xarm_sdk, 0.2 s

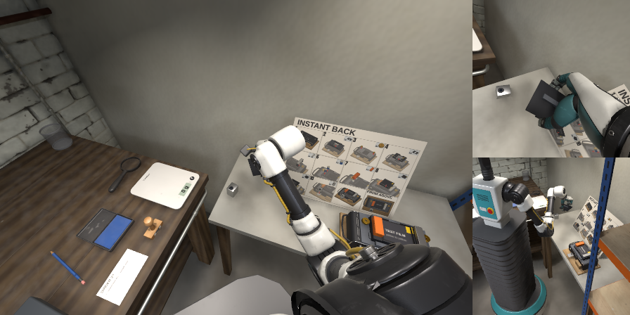R 450 -327 1011, 0 0 -100, 97 -25 0, 75, tips 15 3 125, 24 93 126, 6 93 125, -10 42 56, -22 42 51. Base. Head -26 46. Camera 65 -39 1537, 63 -30 -72, -44 -90 0
arm.set_servo_cartesian([449.8, -327.5, 1010.5, 179.8, 0.0, 75.6])
arm.set_gripper_position(667)
arm.move_thumb(15.2, 3.0, 124.5)
arm.move_index(23.7, 93.3, 125.5)
arm.move_middle(6.5, 93.4, 125.2)
arm.move_ring(-10.3, 41.9, 56.2)
arm.move_little(-21.9, 42.0, 51.2)
base.move(0.0, 0.0, 0.0)
head.move(-25.8, 45.7)

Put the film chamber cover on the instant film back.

arm.set_servo_cartesian([452.7, -326.7, 1009.5, 179.9, 0.0, 75.6])
arm.set_gripper_position(538)
arm.move_thumb(18.2, 34.0, 121.5)
arm.move_index(22.6, 77.9, 126.2)
arm.move_middle(5.9, 77.2, 124.1)
arm.move_ring(-10.5, 42.1, 56.0)
arm.move_little(-21.5, 42.0, 51.1)
base.move(-11.6, -3.1, -1.7)
